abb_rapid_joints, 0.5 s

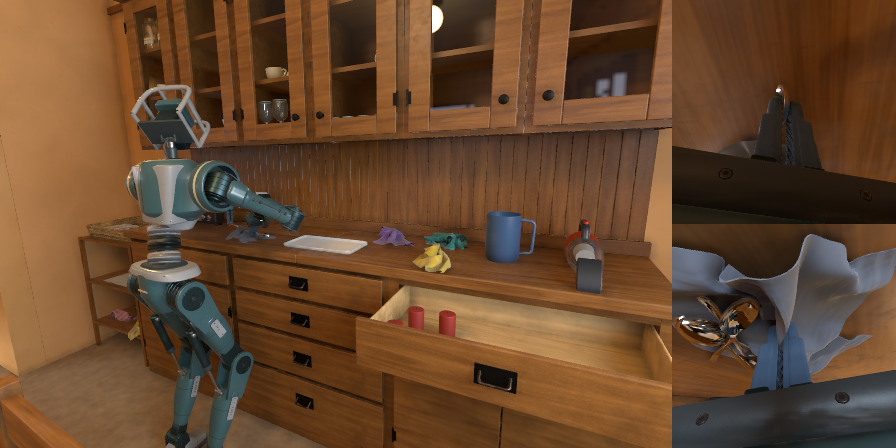R joints 58 22 -71 100 -112 67 169, 443 58 208, 10 55 -83, -99 17 -1, 2. L joints 83 52 -87 90 87 -87 -68, 499 288 238, -1 -3 -100, 96 -27 -1, 6. Torso joints 436. Base. Camera -770 -1289 599, 80 56 -20, 57 -82 -3
T_ROB_R: MoveAbsJ [58.5,22.4,-70.7,99.8,-112.0,66.5,168.7], vmax, fine, tool0;
T_ROB_R: g_MoveTo 2.0;
T_ROB_L: MoveAbsJ [83.0,52.4,-87.3,90.5,87.3,-86.9,-67.9], vmax, fine, tool0;
T_ROB_L: g_MoveTo 5.7;
Set_torso [436.1];
Set_base [0.0,0.0,0.0];

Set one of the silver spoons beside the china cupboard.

T_ROB_R: MoveAbsJ [58.5,22.5,-70.8,99.9,-112.0,66.7,168.6], vmax, fine, tool0;
T_ROB_R: g_MoveTo 0.0;
T_ROB_L: MoveAbsJ [83.0,53.1,-87.1,89.4,87.3,-87.0,-69.7], vmax, fine, tool0;
T_ROB_L: g_MoveTo 0.0;
Set_base [0.0,-0.2,0.0];
